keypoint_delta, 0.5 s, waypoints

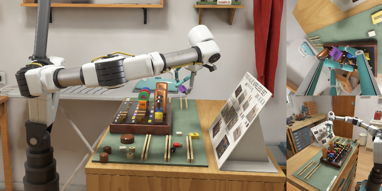R 179 329 1560, -11 75 65, -82 30 -48, 53, tips 0 54 154, 22 7 204, -21 6 204. Base. Camera 527, 0 23 97, 100 -1 0

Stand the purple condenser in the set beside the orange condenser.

R390495506513518474530434578t500500500i476496494m524498494 B500500500
